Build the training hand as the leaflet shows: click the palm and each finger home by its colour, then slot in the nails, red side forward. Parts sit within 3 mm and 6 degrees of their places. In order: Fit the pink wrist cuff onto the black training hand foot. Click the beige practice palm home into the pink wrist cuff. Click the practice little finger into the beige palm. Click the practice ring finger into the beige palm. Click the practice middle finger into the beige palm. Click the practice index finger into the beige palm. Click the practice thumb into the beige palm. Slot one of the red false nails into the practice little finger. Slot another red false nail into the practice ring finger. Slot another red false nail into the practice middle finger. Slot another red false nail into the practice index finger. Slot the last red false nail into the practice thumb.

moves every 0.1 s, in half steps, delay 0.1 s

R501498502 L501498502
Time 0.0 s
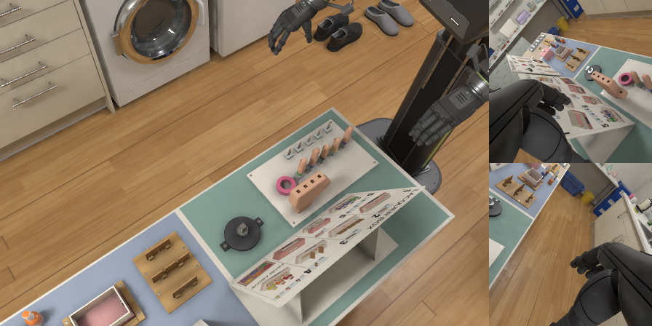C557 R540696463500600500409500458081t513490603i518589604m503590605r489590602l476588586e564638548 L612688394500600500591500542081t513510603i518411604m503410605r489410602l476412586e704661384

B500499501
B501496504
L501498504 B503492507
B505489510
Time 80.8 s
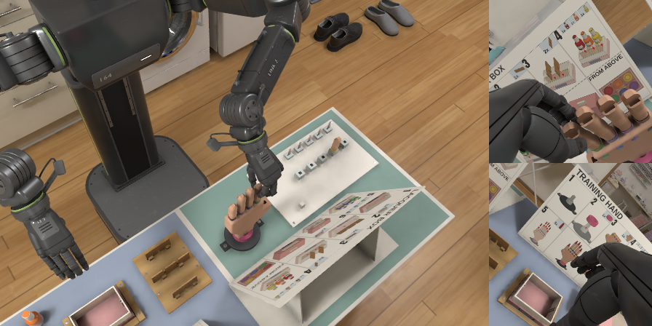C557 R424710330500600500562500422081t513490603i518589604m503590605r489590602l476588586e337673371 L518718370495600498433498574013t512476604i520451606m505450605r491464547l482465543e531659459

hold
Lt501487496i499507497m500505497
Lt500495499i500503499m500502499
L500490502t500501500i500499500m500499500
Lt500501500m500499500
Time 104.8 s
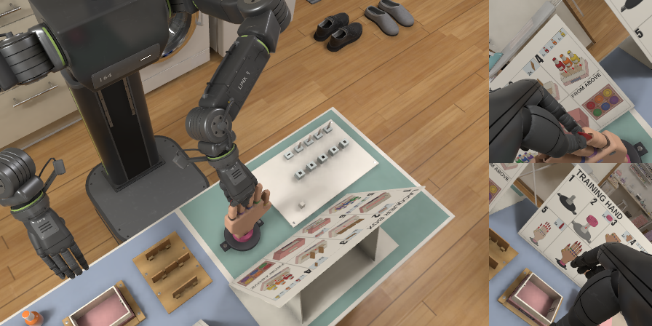C557 R424710330500600500562500422081t513490603i518589604m503590605r489590602l476588586e337673371 L504714359499600504433496574000t512473605i515460604m505463558r491465551l482466546e518654445

Lt500504499i498491502m500500501r500500501l500500501
Lt501507499i498486501m500500502r500500502
Lt500505500i498488501m500500503r500501502
L501498502t500501500i499493499m500500503r500501502l500500501
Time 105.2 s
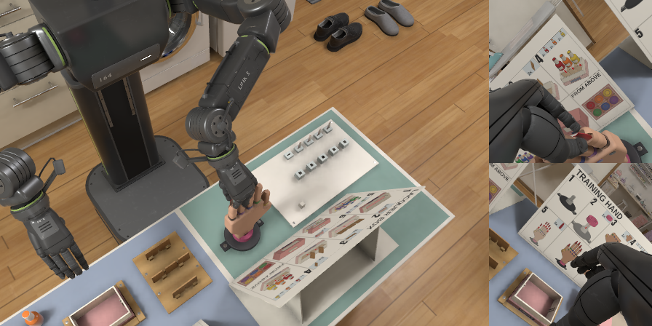C557 R424710330500600500562500422081t513490603i518589604m503590605r489590602l476588586e337673371 L504714359499600504433496574008t513478604i513451606m505463559r491466553l481466547e518654445

Lt500497500r500500502l500500501
Lt500496500r500500502
Lm500500501l501500501
hold
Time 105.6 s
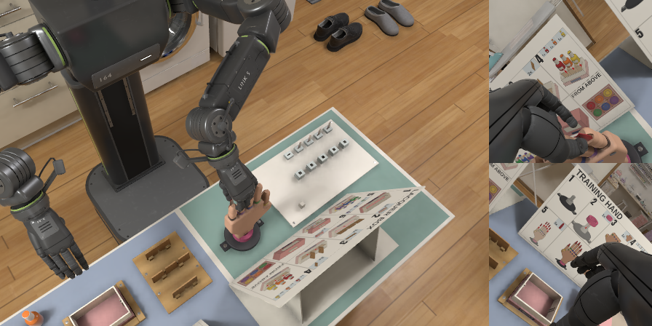C557 R424710330500600500562500422081t513490603i518589604m503590605r489590602l476588586e337673371 L505714359499600504433496574008t512475605i513447605m505463562r491466555l481466548e518654445

L499494504
L498478508l500501501
L494462515
L484462542e502462525
L477476571e507446543
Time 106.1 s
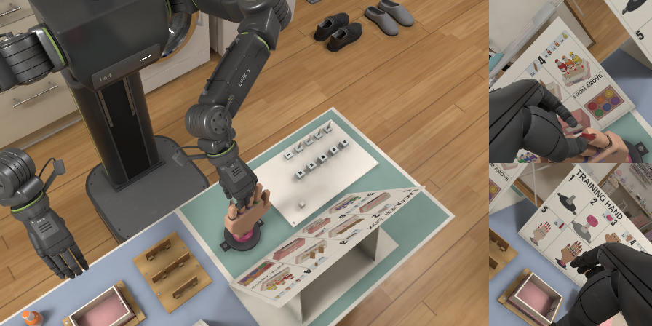C557 R424710330500600500562500422081t513490603i518589604m503590605r489590602l476588586e337673371 L504711360499600504433496574007t513475605i513447605m505463563r491466555l482467549e519653445

L502494597e526452566
L534510611e547474583
L562522613e562496595
L577530612
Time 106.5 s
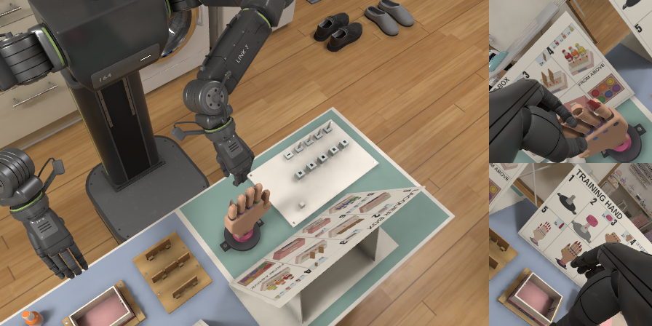C557 R424710330500600500562500422081t513490603i518589604m503590605r489590602l476588586e337674371 L504709374499600503433497574007t512475605i513447605m505463563r491466555l482467549e523645456

L580540607
L581550603502502500500
L580560599
L578566596500504500500
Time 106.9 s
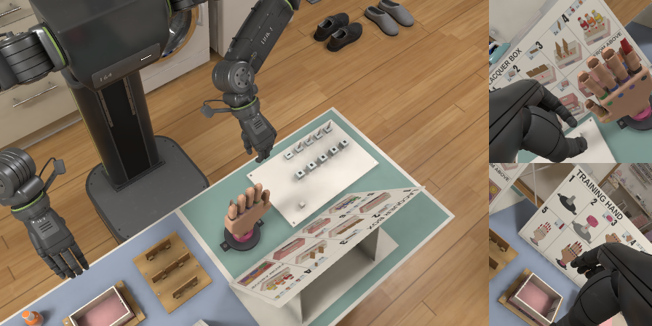C557 R424710330500600500562500422081t513490603i518589604m503590605r489590602l476588586e337673371 L518715392499600503434497575007t512475605i513447605m505463563r491466555l482467549e534648475

L577570594498504500500e542570610
L577570592498504500500e535588613
L577570592499504498500e523590612
L577570592499504498500e510586615
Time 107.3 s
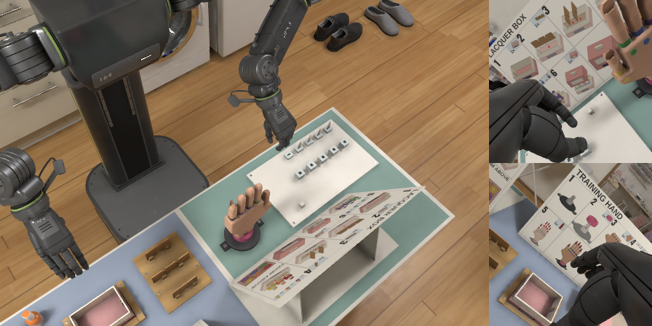C557 R424710330500600500562500422081t513490603i518589604m503590605r489590602l476588586e337674371 L531727408499600502435498576007t512475605i513447605m505463563r491466555l482467549e542660494

L579570592
L576570589498504500500
L568580579e485562581
L555588564499502498500e487550555
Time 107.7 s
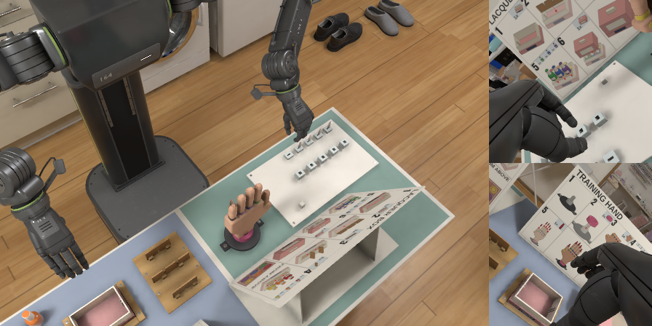C557 R424710330500600500562500422081t513490603i518589604m503590605r489590602l476588586e337674371 L545740424500600501437499578007t512475605i513447605m505463563r491466555l482467549e542674514

L535586543
L519574523
L506560508
L501546502
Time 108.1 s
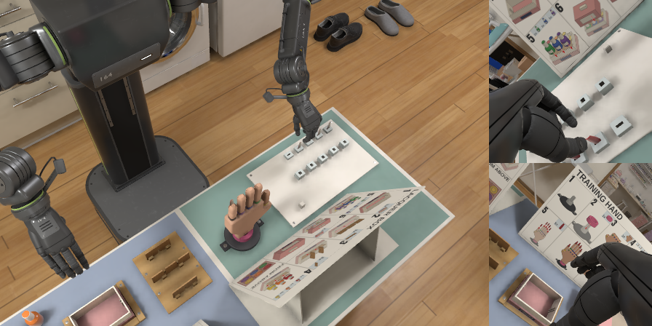C557 R424710330500600500562500422081t513490603i518589604m503590605r489590602l476588586e337673371 L553755433500600500438500579007t512475605i513447605m505463563r491466555l482467550e541681521

L500528502
L498512501
hold
hold
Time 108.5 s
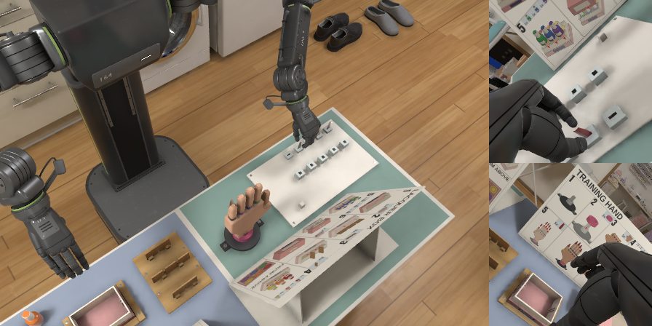C557 R424710330500600500562500422081t513490603i518589604m503590605r489590602l476588586e337673371 L553761433501600500438500579007t512475605i513447605m505463563r491466555l482467550e541683519

hold
Lt500495500i501505500
hold
Lt500495500i501505500
Lt500495500i500505500
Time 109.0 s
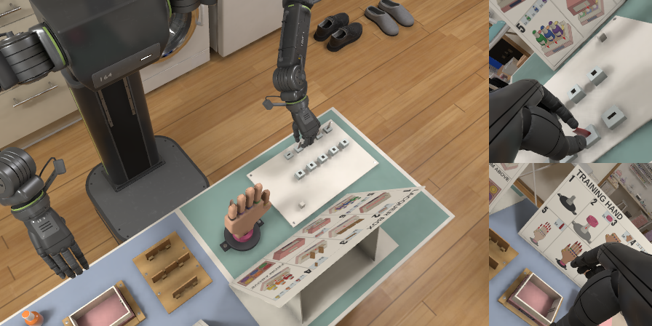C557 R424710330500600500562500422081t513490603i518589604m503590605r489590602l476588586e337673371 L553761433501600500438500578003t513472605i513450606m505463563r491466555l482467550e541683519

Lt500495500i500505500
Lt500495500i500505500
L500492502t500497499
L500480502t500495498i501505498m500500498r500500498l501500499
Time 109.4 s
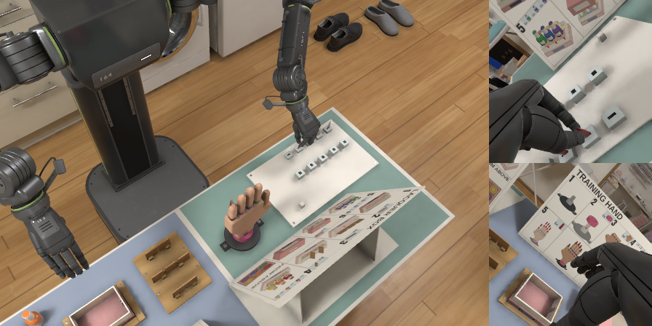C557 R424710330500600500562500422081t513490603i518589604m503590605r489590602l476588586e337673371 L553761433501600500438500578000t513467605i514454606m505463563r491466555l482467550e541683519

L498462500i501505498m500500497l501500498
L495440497t501492498i501506498r500500497
L485420484498500500500m500500497l500500498
L470408468496498499500
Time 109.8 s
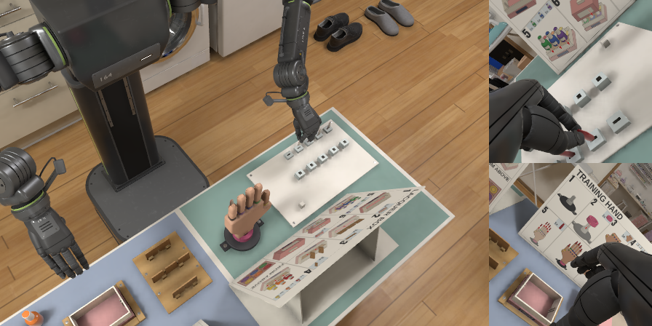C557 R424710330500600500562500422081t513490603i518589604m503590605r489590602l476588586e337673371 L553755433501600500438500578000t512468605i514458605m505463560r492466553l482467548e541682521

L456404451497498497500
L445408436495498497500m500500499r500499499l500499499
L437414428495498495500
L433418425495498495500
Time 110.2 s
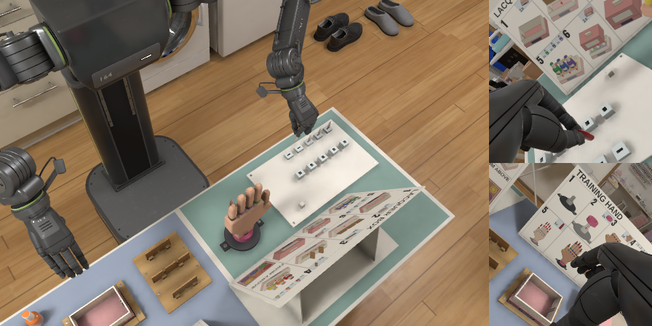C557 R424710330500600500562500422081t513490603i518589604m503590605r489590602l476588586e337673371 L545737423502600497437503578000t512468605i514457605m505463558r492466552l482466546e543677514

L433420425495496495500
L435420425495496497500
L435420425493498496500e497454405
L433420425493498496500e489434407
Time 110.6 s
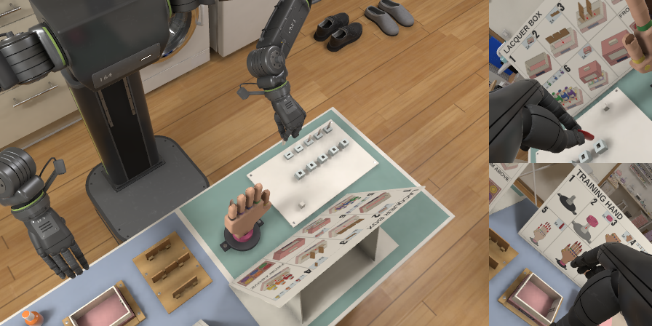C557 R424710330500600500562500422081t513490603i518589604m503590605r489590602l476588586e337673371 L535725411505600495436507576000t512468605i514458605m505463557r492466551l482466546e544672502

L433420425493498496500e475412406
L434422423493496494500t502491497i501503499r500500499e459398402
L430430420493496494500e447400401
L425444417e435408399
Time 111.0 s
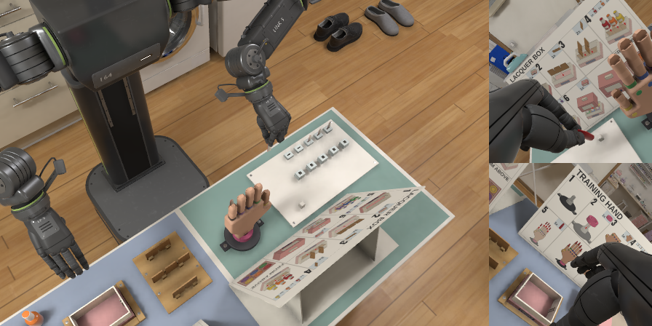C557 R424710330500600500562500422081t513490603i518589604m503590605r489590602l476588586e337673371 L524711397508599491435512575000t512468605i514457605m505463557r492466551l482466546e540658485

L422460412e432432396
L420476410e433462392
L433490408e441488400
L459500410
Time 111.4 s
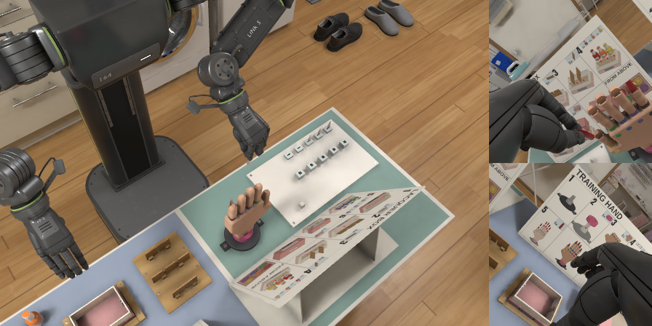C557 R424710330500600500562500422081t513490603i518589604m503590605r489590602l476588586e337673371 L511703381510599490434514574000t513467605i515457605m505463557r492466551l482466546e529645467

L487510425
L508518448
L513520472
L511512490
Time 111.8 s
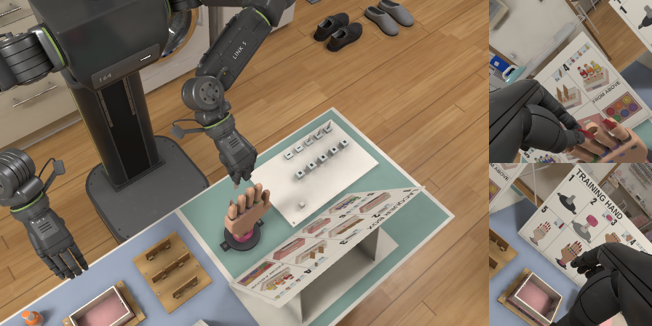C557 R424710330500600500562500422081t513490603i518589604m503590605r489590602l476588586e337673371 L506704367509599490434514574000t513467605i515457605m505463557r492466551l482466546e522646454

hold
hold
L501500502
hold
L504500501
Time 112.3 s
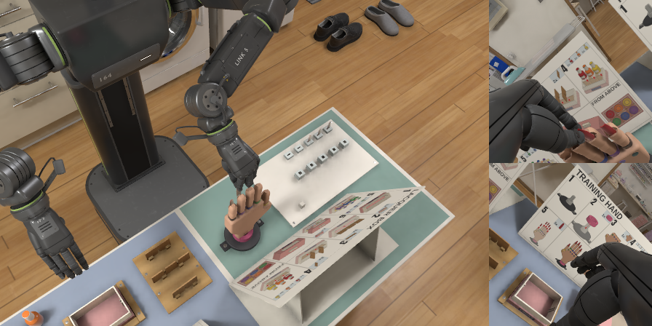C557 R424710330500600500562500422081t513490603i518589604m503590605r489590602l476588586e337674371 L507706365509599489434514574000t513467605i515457606m505463557r492466551l482466546e522648453

L506500501503500503500
L506500499505498505500
L507498497507498506500
L507500497505498505500
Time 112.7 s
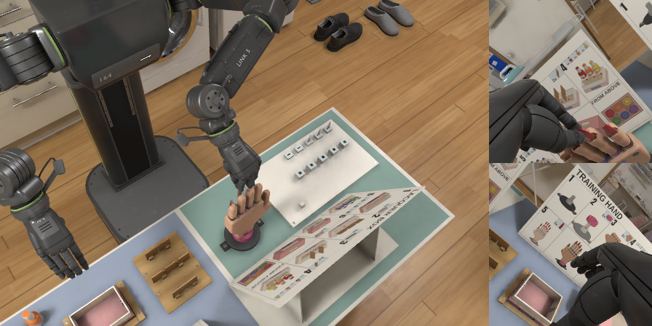C557 R424710330500600500562500422081t513490603i518589604m503590605r489590602l476588586e337673371 L508706364508599491434512574000t513467605i515457606m505463557r492466551l482466546e523649453

L506504499505498503500
L504506501
L501508502
L501510502501500502500
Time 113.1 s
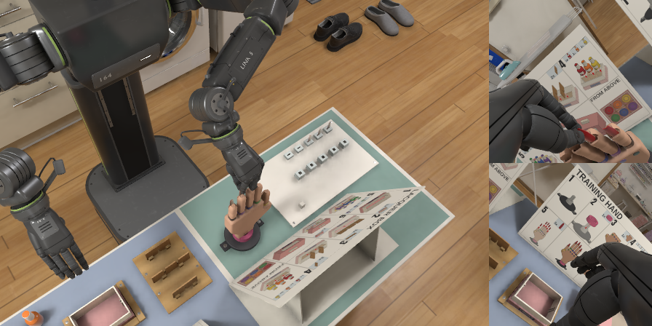C557 R424710330500600500562500422081t513490603i518589604m503590605r489590602l476588586e337673371 L509707364506600494432508573000t513467605i515457606m505463557r492466551l482466546e522649452

L502510500505500505500
L502508499507500506500
L504508499507500506500
L504508499505500505500
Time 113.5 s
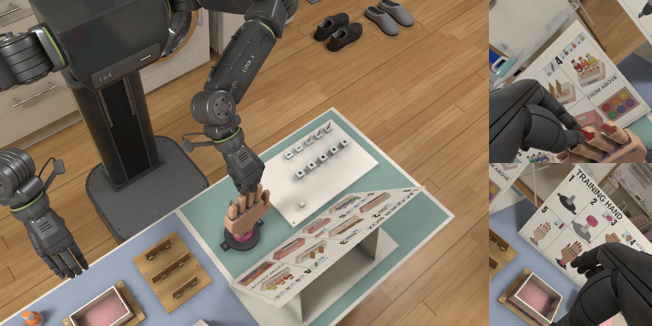C557 R424710330500600500562500422081t513490603i518589604m503590605r489590602l476588586e337673371 L509708364503600497432505573000t513467605i515457606m505463557r492466551l482466546e522651451

hold
hold
hold
Lt501495499i500502500
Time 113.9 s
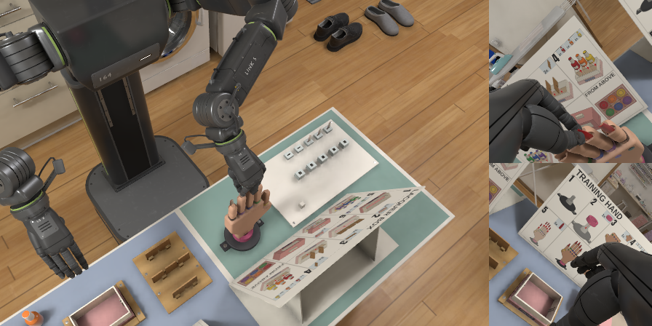C557 R424710330500600500562500422081t513490603i518589604m503590605r489590602l476588586e337673371 L509709363501600499432501574000t513468605i515458605m505463557r492466551l482466546e522652450

Lt499500500i500499500
Lt500501500
L501500502t500501500i500498501
Lt501501500i500497501
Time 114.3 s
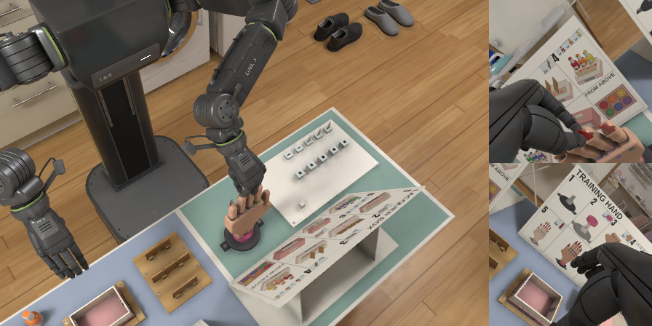C557 R424710330500600500562500422081t513490603i518589604m503590605r489590602l476588586e337673371 L509710363501600499432501573000t512471606i515457605m505463557r492466551l482466546e522652450

Lt501502499i500497500
Lt501507499i499491500m500500502r500500502l500500501
Li498492500m500500503
Lt500503500m500500504
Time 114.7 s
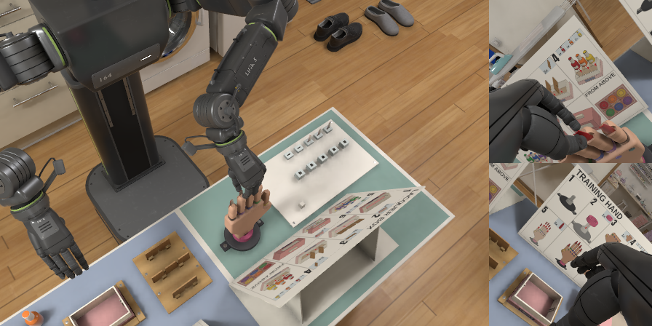C557 R424710330500600500562500422081t513490603i518589604m503590605r489590602l476588586e337673371 L509709363501600499432501573005t513475605i514451606m505463558r492466552l482466546e522652450

Lt500499500r500500502l500500501
Ll500500501
Li500500499m500500501r500500502l500500501
L499488504l500500501
L498470508r500500501l501501502e493482504
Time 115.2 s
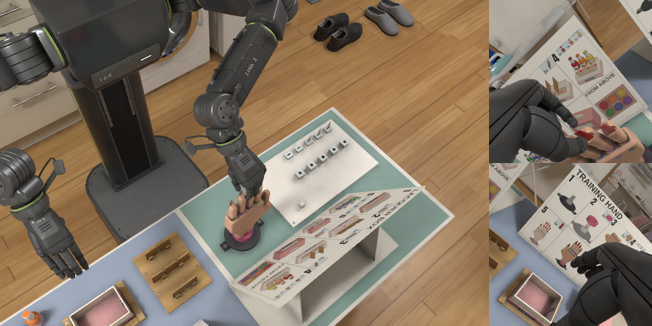C557 R424710330500600500562500422081t513490603i518589604m503590605r489590602l476588586e337673371 L509709363501600499432501573008t513475605i513447606m505463562r492466554l481466548e522652450

L490460524
L478466550e497456530
L484484578e509454551
L512500599502500500500e528466572
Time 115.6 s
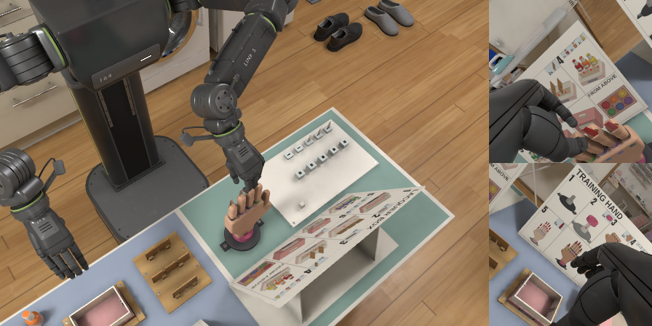C557 R424710330500600500562500422081t513490603i518589604m503590605r489590602l476588586e337674371 L507704367501600499432502573007t513475605i513447605m505463562r492466555l482467550e522647454

L543514608e547488589
L565522610e555508599
L574532605
L577540600
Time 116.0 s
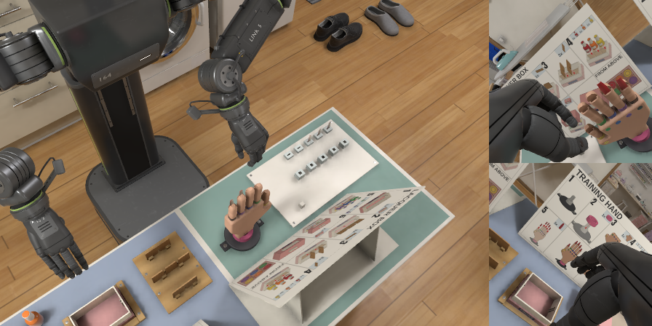C557 R424710330500600500562500422081t513490603i518589604m503590605r489590602l476588586e337673371 L512706384501600499432502574007t513475605i513447605m505463562r492466555l482467550e529643468

L576550596502502500500
L577560592
L576566587502504500500
L575568585502504500500e532574600
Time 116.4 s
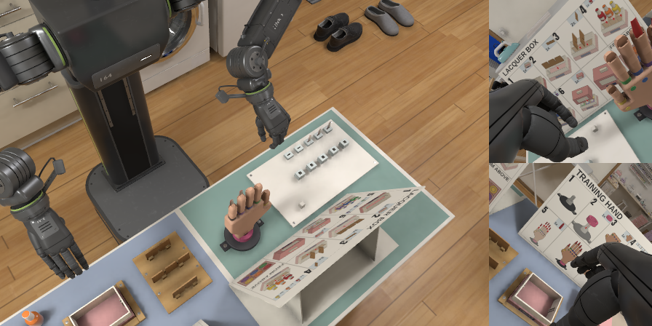C557 R424710330500600500562500422081t513490603i518589604m503590605r489590602l476588586e337674371 L526714401501600499433501574007t513475605i513447605m505463562r492466555l482467550e538651487

L575570585500504500500e526588602
L575570585500504500500e515588604
L575570585500504500500e503584603
L575570585500504500500
